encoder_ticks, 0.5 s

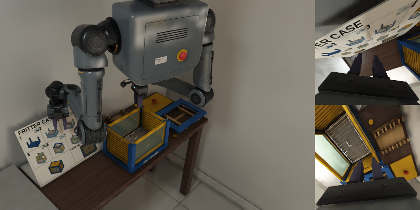R joints -17 4 -17 112 -13 -95 128, 306 -130 246, 0 1 -100, 99 -11 -1, 26. L joints -17 8 -5 112 52 -97 115, 310 310 249, 0 0 -100, -34 -94 0, 32. Torso joints 774. Base. Camera -856 624 1195, 65 -50 -57, -57 -82 7
1854,2090,1849,3326,1897,965,3500,26,1856,2134,1993,3323,2636,940,3361,32,774,0,0,2048

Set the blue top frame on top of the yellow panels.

1814,2009,2133,3361,1998,972,3492,26,1856,2135,1992,3323,2636,940,3361,32,774,0,0,2048
